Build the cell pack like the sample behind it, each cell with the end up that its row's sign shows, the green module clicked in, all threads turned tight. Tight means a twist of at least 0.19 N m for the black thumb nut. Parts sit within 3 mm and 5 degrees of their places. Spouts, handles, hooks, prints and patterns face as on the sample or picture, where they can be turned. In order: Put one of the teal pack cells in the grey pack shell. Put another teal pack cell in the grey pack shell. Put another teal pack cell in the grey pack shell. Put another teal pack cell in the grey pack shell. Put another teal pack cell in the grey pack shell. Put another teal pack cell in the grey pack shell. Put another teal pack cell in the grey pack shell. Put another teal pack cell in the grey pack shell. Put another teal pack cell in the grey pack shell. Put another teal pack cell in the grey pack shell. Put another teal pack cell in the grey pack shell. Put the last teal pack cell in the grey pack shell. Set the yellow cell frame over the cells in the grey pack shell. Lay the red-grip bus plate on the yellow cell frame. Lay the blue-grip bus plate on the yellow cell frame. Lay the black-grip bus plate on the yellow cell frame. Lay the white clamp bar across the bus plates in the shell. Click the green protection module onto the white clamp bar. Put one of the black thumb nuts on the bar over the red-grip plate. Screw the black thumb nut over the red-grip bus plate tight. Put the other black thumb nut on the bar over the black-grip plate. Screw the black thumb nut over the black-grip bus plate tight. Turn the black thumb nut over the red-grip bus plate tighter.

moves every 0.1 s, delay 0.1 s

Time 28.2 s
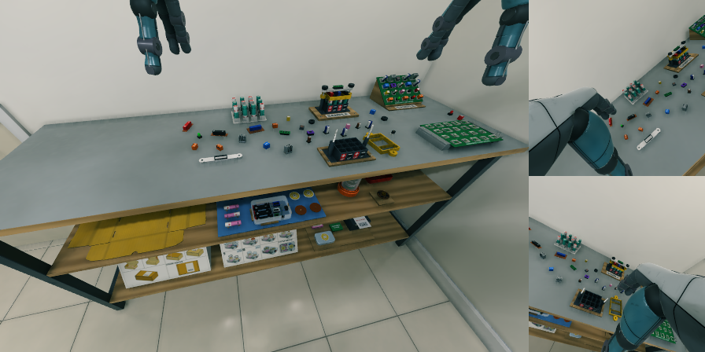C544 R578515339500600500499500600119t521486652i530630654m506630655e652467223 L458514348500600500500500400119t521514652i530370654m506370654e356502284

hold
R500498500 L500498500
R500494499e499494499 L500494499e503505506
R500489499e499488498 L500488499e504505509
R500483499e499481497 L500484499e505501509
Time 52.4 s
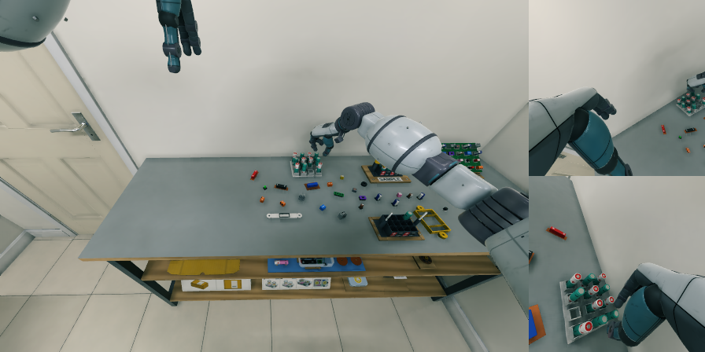C544 R565627429515598514432500574016t521533653i523583655m508554593e624580302 L458519367500600500500500400119t521514652i530370654m506370654e369531309

hold
hold
R500505499
R500512499
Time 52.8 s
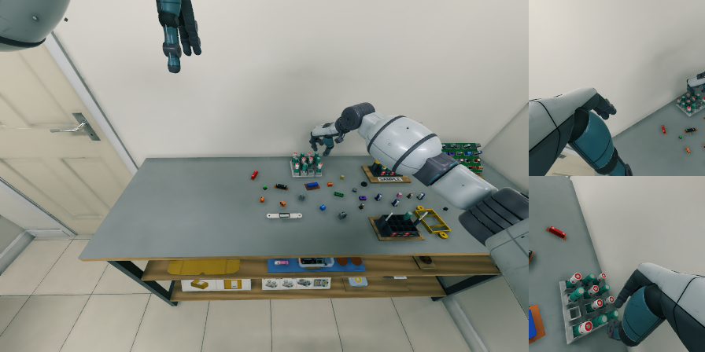C544 R566628429515598514433499574016t521533653i523583655m508554593e624580302 L458519367500600500500500400119t521514652i530370654m506370654e369531309

R500519499
R500522500500500499500t500502500i500499500
R500520500t500505500i500495500
R499514500t500508500i501492500
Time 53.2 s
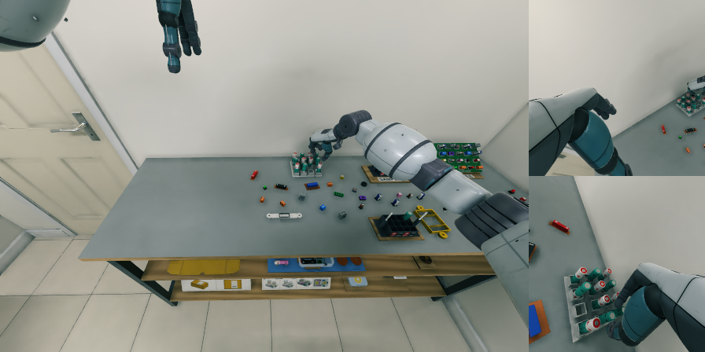C544 R566635429516598514433500574015t521533653i523583655m508554593e623583301 L458519367500600500500500400119t521514652i530370654m506370654e369531309

R500507500t500510500i501490500
Rt500504499i500497499m500500499
Rt500498500i499500500m500500501
Rt501504498i501494498m500500499
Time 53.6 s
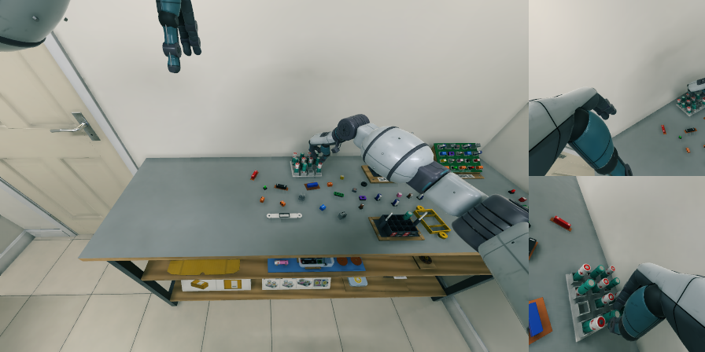C544 R565638429516598514433500574005t521540653i524576655m508554593e623585301 L458519367500600500500500400119t521514652i530370654m506370654e369531309

Rt501511497i502488497m500500496
R500500500t502516495i503484495
R500499500t501515496m500500496
R500494500m500500496
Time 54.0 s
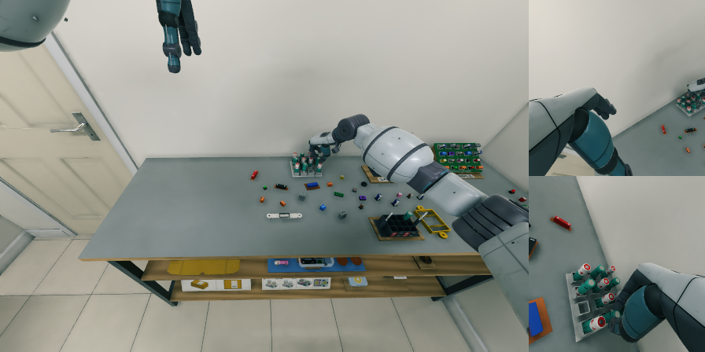C544 R565638429516598514433500574003t522541652i524574654m508555589e623585301 L458519367500600500500500400119t521514652i530370654m506370654e369531309

R500487500m500500496
R500477500m500500496
R501469498t502514496m500500496
R504465495500501500500e511484499
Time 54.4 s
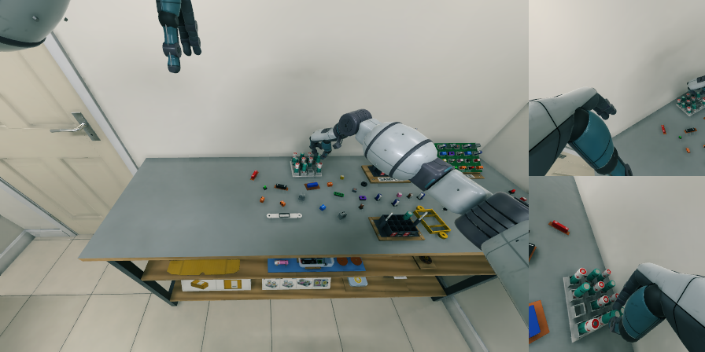C544 R566632428516598514433500574003t521541652i525574654m508555584e623583301 L458519367500600500500500400119t521514652i530370654m506370654e369531309

R508467490500503500500m500500496
R513473483500504500500
R517479477500505500500
R524486469499507500500m500501498
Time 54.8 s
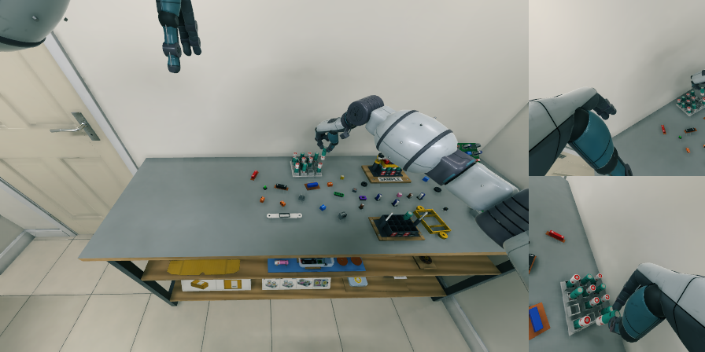C544 R570619423517598514436500577003t521541652i525574654m509555580e630577299 L458519367500600500500500400119t521514652i530370654m506370654e369531309

R529491463499509500500
R532496458500510500500
R533499456500510501500
R533500456499510501500e534486457
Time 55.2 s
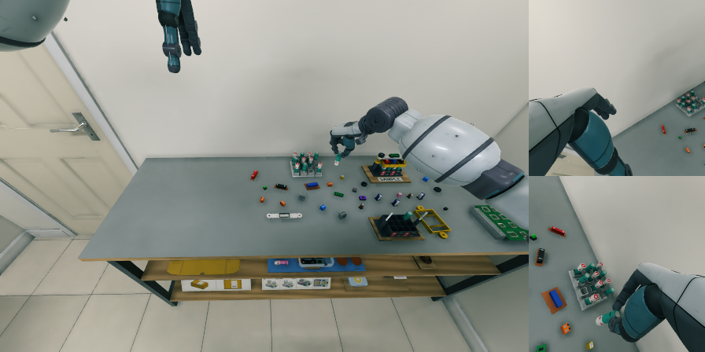C544 R581616407519597512446499584003t521541652i525574654m509556579e642575285 L458519367500600500500500400119t521514652i530370654m506370654e369531309

R533501456499511500500
R533501455499511500500
R533501455499511500500
R534500456499510500500
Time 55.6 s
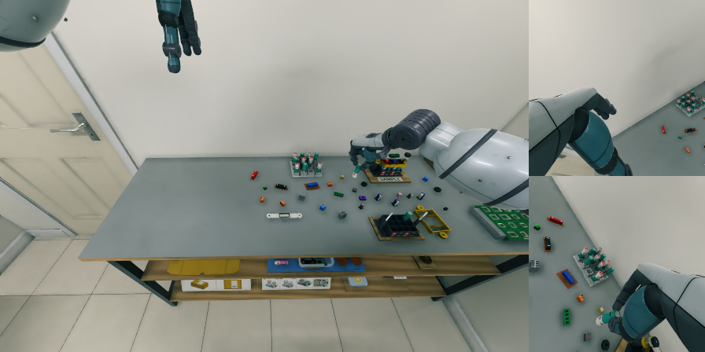C544 R595616388520598509460499592003t521541652i525574654m509556579e656569267 L458519367500600500500500400119t521514652i530370654m506370654e369531309

R534501456499510500500
R534501456499510500500
R533501455499511500500t503514496
R533500455499511500500
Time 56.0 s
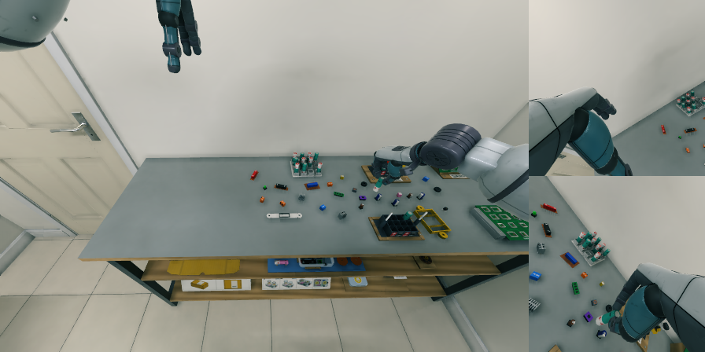C544 R609616370521598506474500597003t521541652i525574654m509556579e665558247 L458519367500600500500500400119t521514652i530370654m506370654e369531309

R533500456499510500500
R534500456499510500500
R533501457500510500500
R529502461500510500500
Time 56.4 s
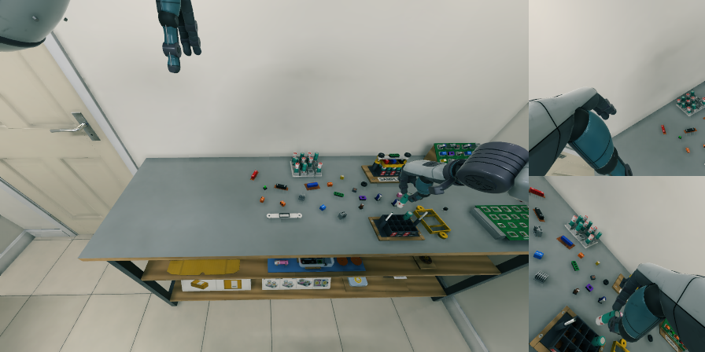C544 R623616351522598503489500599003t522541653i525574654m509556579e671540229 L458519367500600500500500400119t521514652i530370654m506370654e369531309

R524504467499508501500
R516506479499505501500e499481483
R509509489499503500500
hold
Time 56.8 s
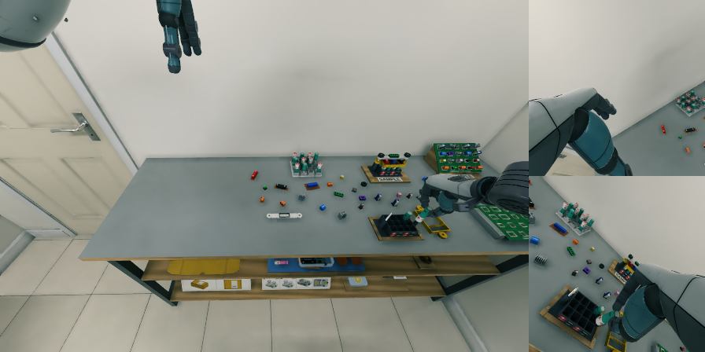C544 R631618339521598501499499600003t522541653i525574654m509556579e671525217 L458519367500600500500500400119t521514652i530370654m506370654e369531309

R501504499
hold
hold
R500505500501500499500
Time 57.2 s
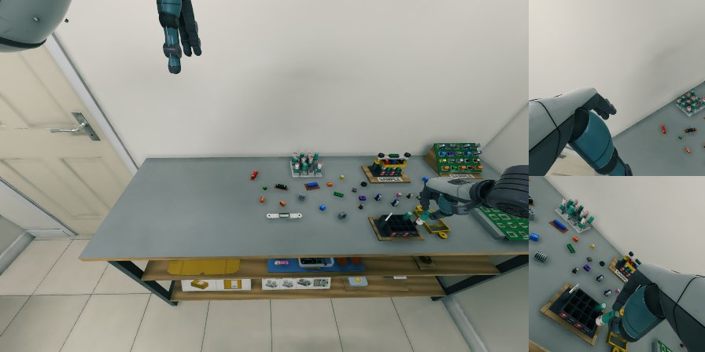C544 R632620339521598500499500600003t522541653i525574654m509556579e671525217 L458519367500600500500500400119t521514652i530370654m506370654e369531309

R501512499502500499500
R501521499
R501526500t504514496
R500530500
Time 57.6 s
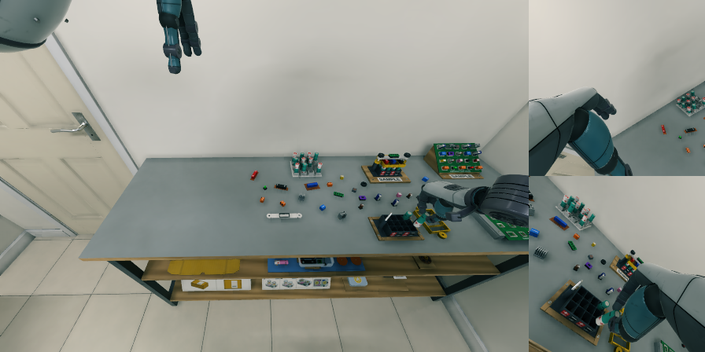C544 R632626339522598502499498600003t522541653i525574654m509556579e671527218 L458519367500600500500500400119t521514652i530370654m506370654e369531309

R499529500t503511497i501490497
R499524500t500504499i500497499
R500516500t499500500i500501500
R500509499t499499500
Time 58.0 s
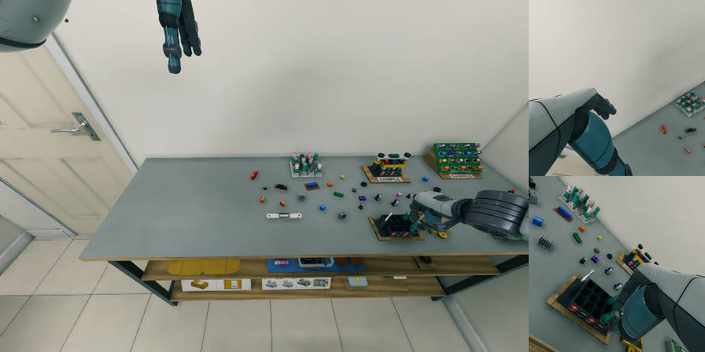C544 R632637339522598502499499600004t523541653i524575655m509556579e671532221 L458519367500600500500500400119t521514652i530370654m506370654e369531309

hold
R500500500t500499500i500500499
Rt500497500i500503500
Rt500496500
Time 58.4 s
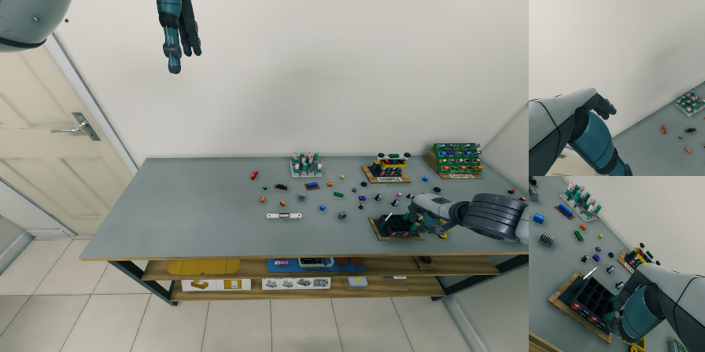C544 R632638338522597502499498600006t522539653i525576654m509556579e671533222 L458519367500600500500500400119t521514652i530370654m506370654e369531309

hold
Ri499502500m500499506
R500499500t500499500i499502500m500498509
R500494500i499502500m500499510
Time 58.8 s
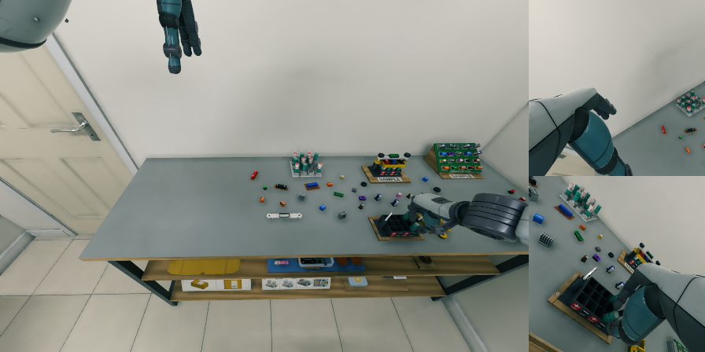C544 R632638338522597502499498600011t522535653i524579654m509555582e671533222 L458519367500600500500500400119t521514652i530370654m506370654e369531309

R500488501m500498505
R497479504500499500500m500499504
R492473507500498500500t499498500i499502500m500500503
R484476515500496500500t499497500i499503500
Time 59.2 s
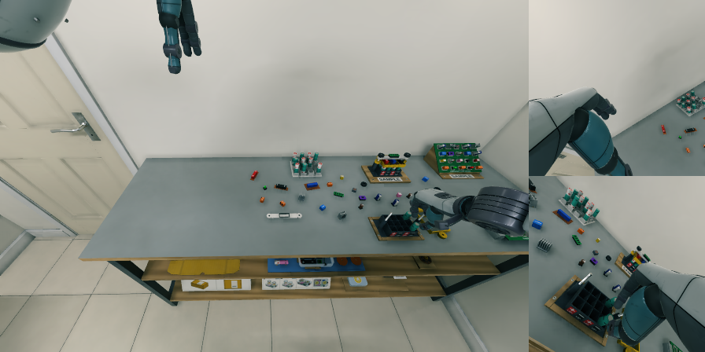C544 R631632340522597502499498600011t522535653i524581655m509553590e671531221 L458519367500600500500500400119t521514652i530370654m506370654e369531309

R476484523500494500500m500501502
R468492531500492500500m500501502
R462497537500491500500
R459500539500490500500
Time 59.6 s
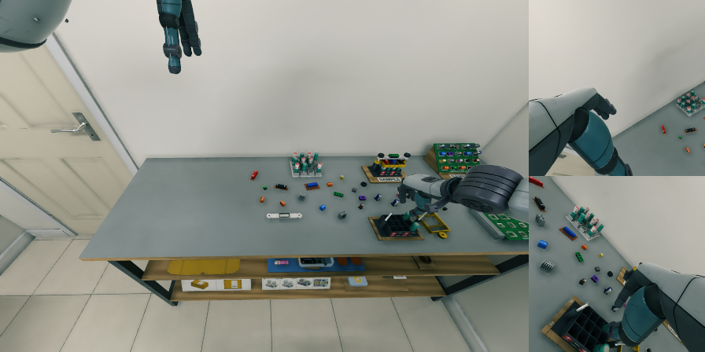C544 R621626350522597504489498599016t521532653i523584655m509554592e671538226 L458519367500600500500500400119t521514652i530370654m506370654e369531309

R458499539500489500500
R458498539500489500500e487539542
R457499538500490500500
R458499539500490500500
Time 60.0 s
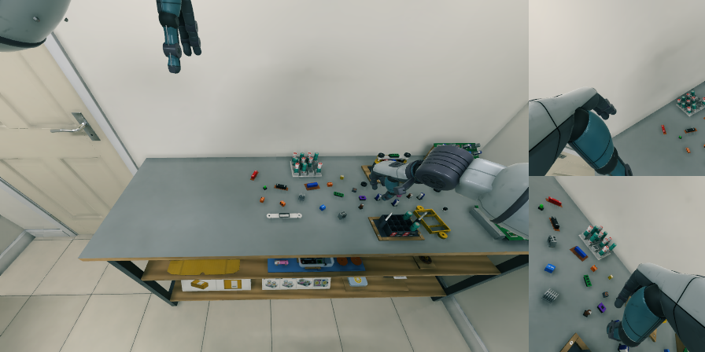C544 R603625366521598506474499597016t521532653i523584655m509554593e667556243 L458519367500600500500500400119t521514652i530370654m506370654e369531309

R459499539500490500500
R459500539500490500500
R458500538500490500500
R458499539501489500500e472518543
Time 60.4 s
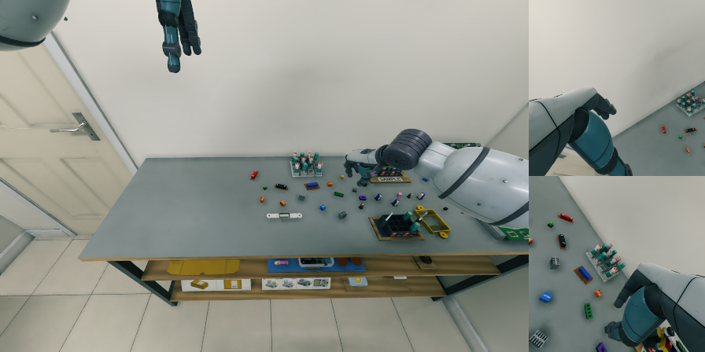C544 R586625382520598508461500592016t521532653i523584655m509554593e658569262 L458519367500600500500500400119t521514652i530370654m506370654e369531309

R458499539501489500500e471514542
R459499539501490501500
R458501538500490501500
R459499539500490500500
